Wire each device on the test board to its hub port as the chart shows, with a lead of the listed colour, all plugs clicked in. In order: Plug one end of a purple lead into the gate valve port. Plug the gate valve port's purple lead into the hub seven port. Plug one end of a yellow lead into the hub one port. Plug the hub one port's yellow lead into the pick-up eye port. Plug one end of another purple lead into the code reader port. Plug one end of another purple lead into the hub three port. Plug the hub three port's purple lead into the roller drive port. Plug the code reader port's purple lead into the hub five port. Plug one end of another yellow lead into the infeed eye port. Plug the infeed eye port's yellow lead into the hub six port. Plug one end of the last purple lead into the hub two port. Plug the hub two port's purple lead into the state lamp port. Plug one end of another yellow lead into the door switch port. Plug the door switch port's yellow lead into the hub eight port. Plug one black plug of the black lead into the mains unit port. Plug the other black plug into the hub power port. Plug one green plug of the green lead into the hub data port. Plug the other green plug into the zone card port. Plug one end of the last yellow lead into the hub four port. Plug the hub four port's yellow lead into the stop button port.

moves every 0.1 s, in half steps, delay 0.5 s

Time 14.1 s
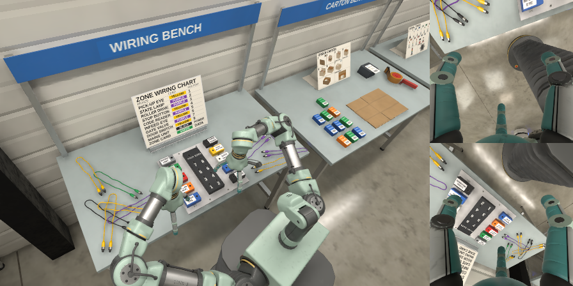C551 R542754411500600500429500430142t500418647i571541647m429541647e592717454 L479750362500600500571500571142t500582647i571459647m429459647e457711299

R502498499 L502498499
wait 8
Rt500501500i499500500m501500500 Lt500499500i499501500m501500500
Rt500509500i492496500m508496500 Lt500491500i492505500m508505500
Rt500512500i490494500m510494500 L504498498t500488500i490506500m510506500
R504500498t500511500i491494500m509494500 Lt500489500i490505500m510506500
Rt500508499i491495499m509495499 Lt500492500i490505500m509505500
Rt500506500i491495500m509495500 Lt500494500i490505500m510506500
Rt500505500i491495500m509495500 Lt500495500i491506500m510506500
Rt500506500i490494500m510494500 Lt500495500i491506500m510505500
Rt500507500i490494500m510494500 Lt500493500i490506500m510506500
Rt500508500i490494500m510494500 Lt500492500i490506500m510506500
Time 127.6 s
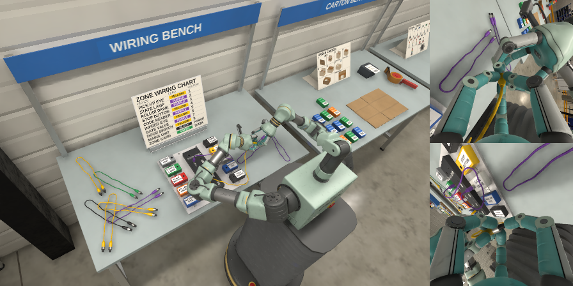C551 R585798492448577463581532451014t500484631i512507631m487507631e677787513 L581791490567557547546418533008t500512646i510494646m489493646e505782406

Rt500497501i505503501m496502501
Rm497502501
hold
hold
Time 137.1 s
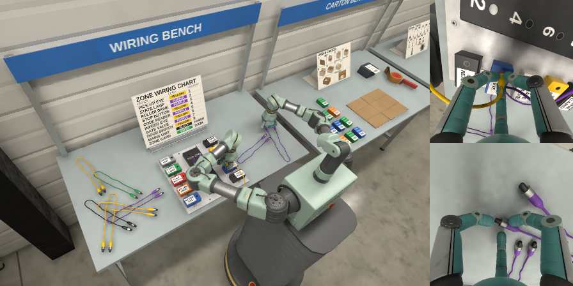C551 R615832559500600500533500406029t500477632i520511633m481511633e673771519 L545817467500600501401500517008t500512645i510495645m489493645e502766411

hold
hold
Rt500506500i496498500m504497500
hold
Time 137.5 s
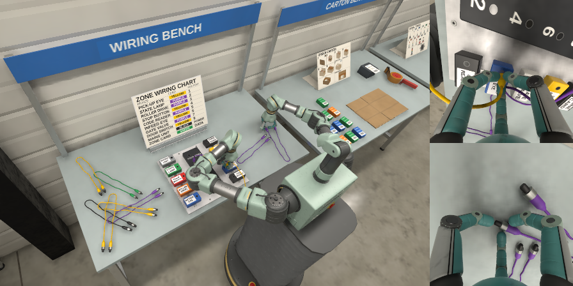C551 R615834559500600500533500406029t500477632i520511633m481511633e673772519 L545817467500600501401500517008t500512645i510495645m489493645e502766411

Ri495498500m504497500
Rt500500499i498499499m502499499
Rt500503498i494496496m506497496
Rt500500499i498498499m503499499
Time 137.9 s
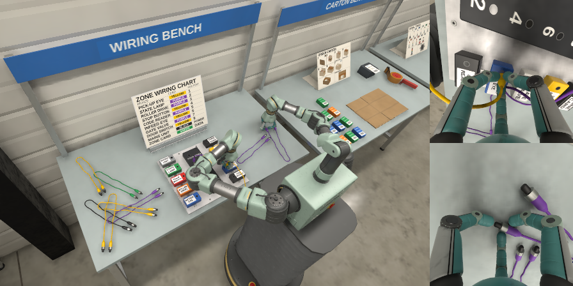C551 R615834559500600500533500406029t500478632i520511633m481511633e673772519 L545817467500600501401500517008t500512645i510495645m489493645e502766411

Rt500504498i493496496m507496496
Rt500507496i489494493m511494493
Rt500509495i487494491m513493491
Rt500507496i489495492m512494492
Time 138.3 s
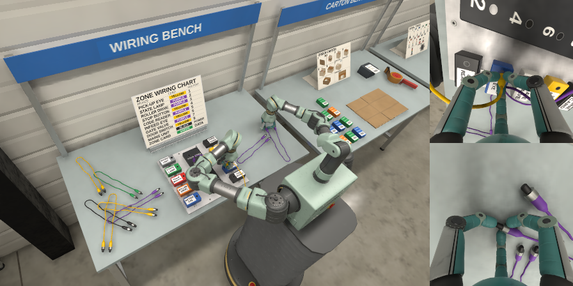C551 R615834559500600500533500406018t500483632i515508632m485508632e673772519 L545817467500600501401500517008t500512645i510495645m489493645e502766411

Rt500505497i490496493m510495493
Rt500504498i491497495m509496495
R499494498t500503498i492497495m508497495
R499488498i493498496m507497496
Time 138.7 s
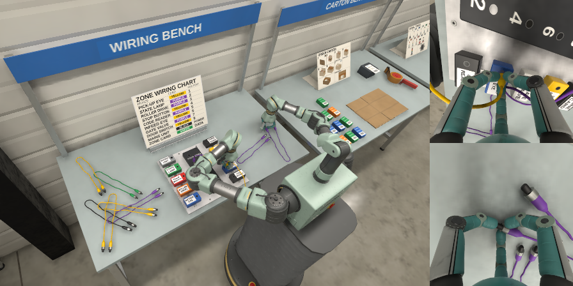C551 R615834559500600500533500406014t500485631i513507631m487507631e673772519 L545817467500600501401500517008t500512645i510495645m489493645e502766411

R501474497t500502498i494498496m506497496
R501456497t500502499i494499497m506498497
R501448497t500505497i490496494m509496494
R499454498t500507496i488495492m512494491
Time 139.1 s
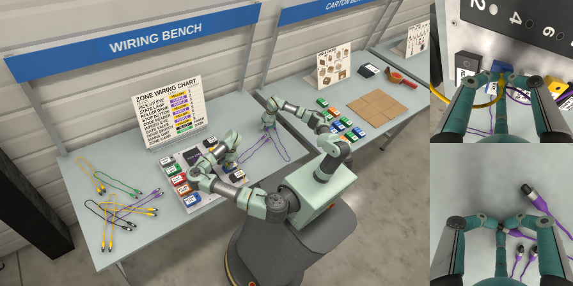C551 R615834559500600500533500406014t500485631i513507631m487507631e673772519 L545817467500600501401500517008t500512645i510495645m489493645e502766411

R499468498m513494491
Rt500507496
R500490500
Ri488495491
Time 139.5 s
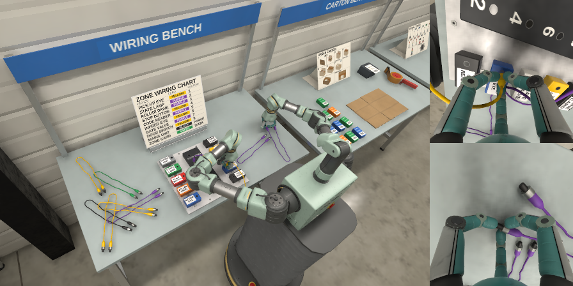C551 R615830559500600500533500406014t500484631i513507631m486507632e674769520 L545817467500600501401500517008t500512645i510495645m489493645e502766411

hold
hold
hold
hold
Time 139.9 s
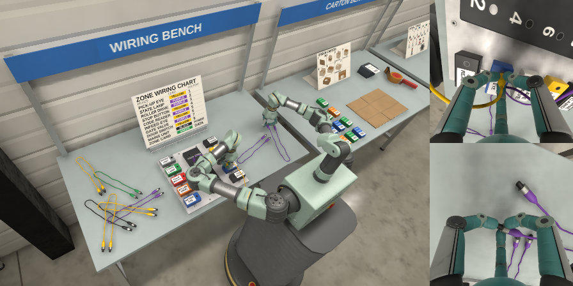C551 R615826559500600500533500406013t500485630i513507631m487507631e674767520 L545817467500600501401500517008t500512645i510494645m489493645e502766411

hold
R497498499
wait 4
L499512498
L499506498
L501500497
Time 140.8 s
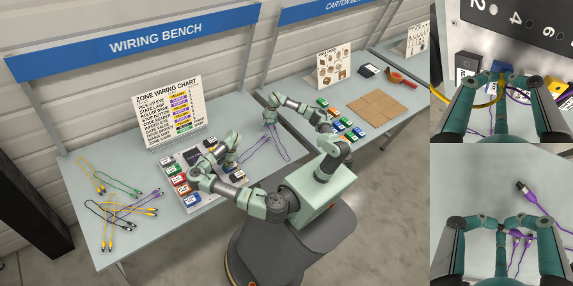C551 R615826559500600500533500406013t500485630i513507631m487507631e674767520 L545817467500600501401500517008t500512645i510495645m489493645e502766411

L501494497
L501492497
L501492497
L501492497
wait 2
R500490494497506503500t500506497i487496491m513495491 Lt500486493i483510489m518510489
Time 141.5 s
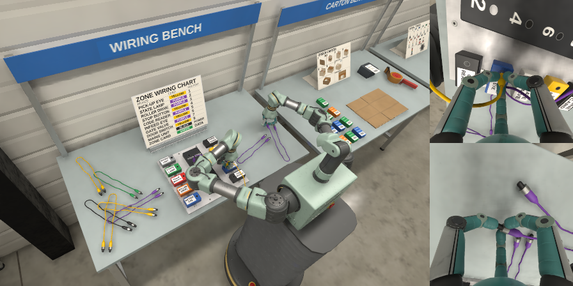C551 R615826560500600500533500406013t500485630i513507631m487507631e674767520 L545817467500600500401500517008t500512646i510494645m489493645e502765411

R496480491494516507500 Lt500495497i493504495m508505495
R487454484486536514500 Lt500505500i504498500m497499500
R477428477477560523500 Lt500508501i508495501m493496501
R467404468467580529500 Lt500509501i509495501m493496501
R460394460457594531500 Lt500506501
R447402451447600529500 L499498498t500502500i503498500m498499500
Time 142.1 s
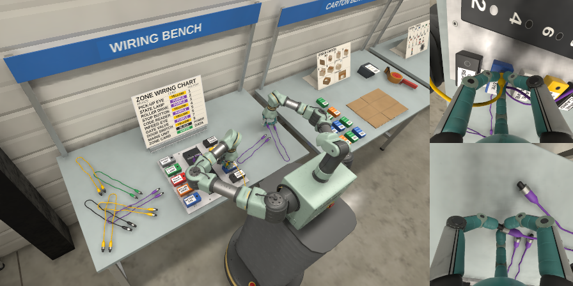C551 R615826559500600500533500405013t500485630i513507631m487507631e674767520 L545817467500600500401500517008t500512646i510494646m489493646e502765411

R434416441440600527500e482534494 L499494498i500499500
R421436429433598521500 L499482498t500499500i499500500
R416450422430592518500 L499468498
R423462428434580512500 L501452497
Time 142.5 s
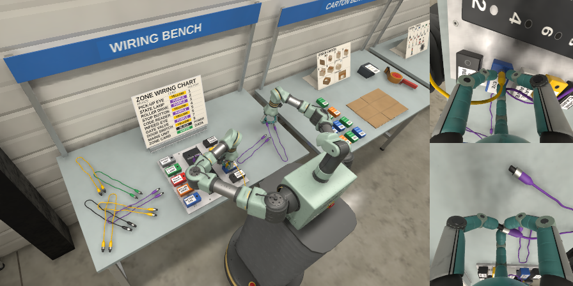C551 R612817557489599491508492401013t500486630i513507631m487507631e675766520 L545816467500600500401500517022t500520647i516491646m484490646e502765411

R436470440443564509500 L501438497
R457480459459542506500 L501422497
R477488475 L502410499502502499500
R490494487490510502500 L507406512505514496500
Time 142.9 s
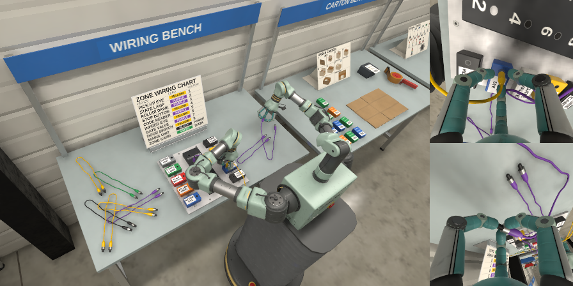C551 R600803547463589473457458420013t500486630i513507631m487507631e674771519 L545815467500600500401500517027t500521647i518489647m482489646e502764412

L515412526510532492500t500504500i504498500m497498500
L529426553517560484500
L538442575526582479500
L545454594535600475500
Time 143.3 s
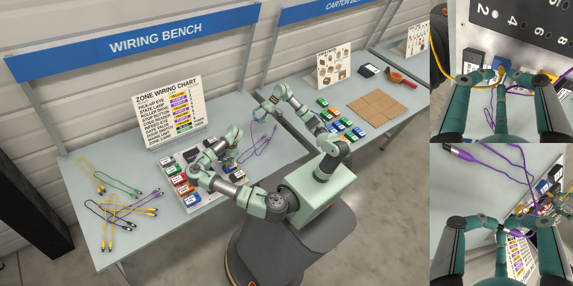C551 R590798538449578464438437453013t500486630i513507631m487507631e670779517 L545806467500600500401500517026t500521647i518489647m482489646e502757413

L551458602544610475500
L553462606550612479500e526524537
L555462607558612483500
L553464608564608487500
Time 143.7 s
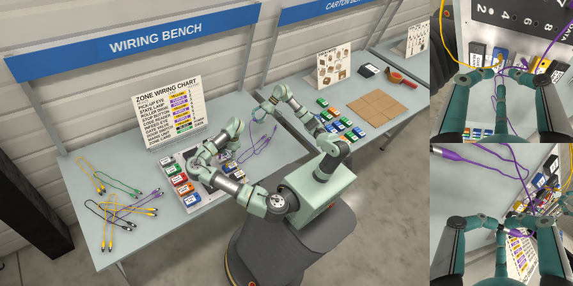C551 R589798537447577463437436456013t500486630i513507631m487507631e670780517 L547793472505600505406503535033t500524647i521488646m479488646e503750415

L553462608570606491500
L553464608576602495500
L553464608579598498500
L553466606585594502500
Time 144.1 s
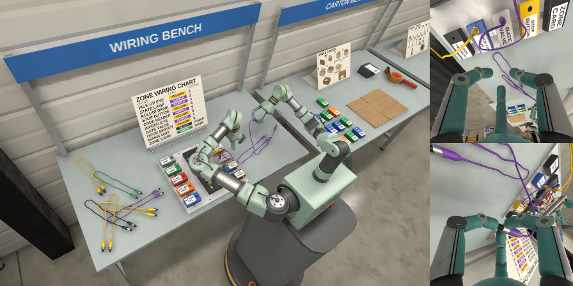C551 R589798537447577463437436456013t500486630i513507631m487507631e670780517 L555787488524595518440500580034t500525647i522487647m479487646e507752421

L554468605588590504500
L557482595592584507500
L559496584590574508500
L551510561577558507500
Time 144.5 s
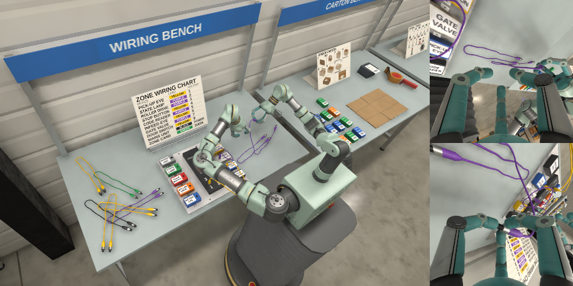C551 R589798537447577463437436456013t500486630i513507631m487507631e670780517 L564781506543585531491470595034t500525647i522487647m479487646e512755428

R498496496 L538514540557540507500
L523512519534522503500
L511506506518510501500
Ri486496491m514495490
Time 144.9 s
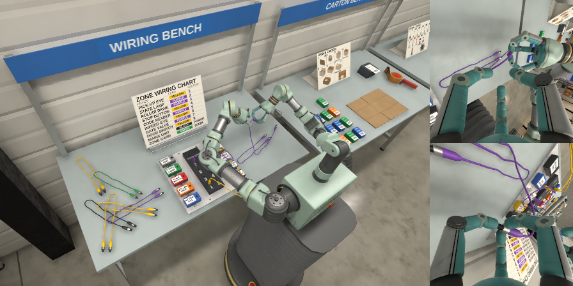C551 R589798537447577463437436456013t500486630i513507631m487507631e670780517 L572777521558571540529437572034t500525647i522487647m479487646e518758433

hold
hold
hold
hold
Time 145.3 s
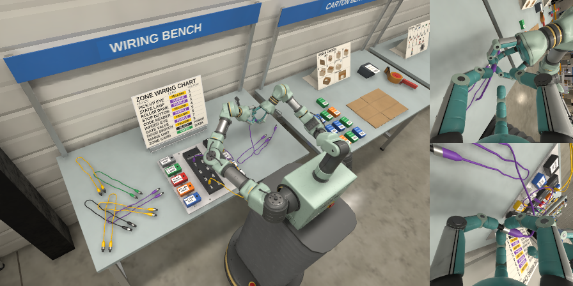C551 R589798537447577463437436456013t500486630i513507631m487507631e670780517 L579779530567559546546419537034t500525647i522487647m479487646e523765437

hold
R500496494 L498498494
hold
hold
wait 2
